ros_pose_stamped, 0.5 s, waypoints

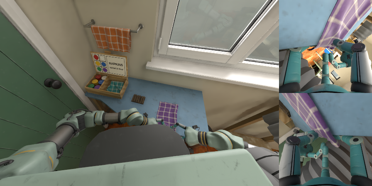R 237 -222 17, 37 69 -63, -91 13 -39, 41, tips 0 -29 146, 25 14 146, -24 14 146. L 258 -170 9, -21 -75 -63, 75 -54 39, 42, tips 0 30 146, 25 -15 146, -24 -14 146. Base. Head -6 52. Camera 98 -10 623, 62 -6 -79, -10 -100 0
right_pose: {position: {x: 0.2372, y: -0.2220, z: 0.0171}, orientation: {x: -0.650, y: 0.626, z: 0.118, w: 0.414}}
right_gripper: {position: 0.0410}
right_thumb: {thumb_x: 0.0000, thumb_y: -0.0292, thumb_z: 0.1464}
right_index: {index_x: 0.0249, index_y: 0.0143, index_z: 0.1459}
right_middle: {middle_x: -0.0240, middle_y: 0.0137, middle_z: 0.1461}
left_pose: {position: {x: 0.2582, y: -0.1705, z: 0.0090}, orientation: {x: 0.836, y: 0.341, z: -0.263, w: 0.341}}
left_gripper: {position: 0.0416}
left_thumb: {thumb_x: 0.0000, thumb_y: 0.0297, thumb_z: 0.1459}
left_index: {index_x: 0.0252, index_y: -0.0146, index_z: 0.1459}
left_middle: {middle_x: -0.0239, middle_y: -0.0139, middle_z: 0.1456}
base: {forward: 0.0000, left: 0.0000, turn_left: 0.000}
head: {pan: -0.100, tilt: 0.902}

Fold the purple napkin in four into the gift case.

right_pose: {position: {x: 0.2351, y: -0.2264, z: 0.0164}, orientation: {x: -0.650, y: 0.625, z: 0.118, w: 0.415}}
right_gripper: {position: 0.0293}
right_thumb: {thumb_x: 0.0000, thumb_y: -0.0228, thumb_z: 0.1467}
right_index: {index_x: 0.0202, index_y: 0.0110, index_z: 0.1467}
right_middle: {middle_x: -0.0184, middle_y: 0.0103, middle_z: 0.1469}
left_pose: {position: {x: 0.2605, y: -0.1664, z: 0.0124}, orientation: {x: 0.836, y: 0.341, z: -0.263, w: 0.341}}
left_gripper: {position: 0.0294}
left_thumb: {thumb_x: 0.0000, thumb_y: 0.0224, thumb_z: 0.1467}
left_index: {index_x: 0.0183, index_y: -0.0106, index_z: 0.1468}
left_middle: {middle_x: -0.0187, middle_y: -0.0113, middle_z: 0.1464}
base: {forward: 0.0000, left: 0.0001, turn_left: 0.000}
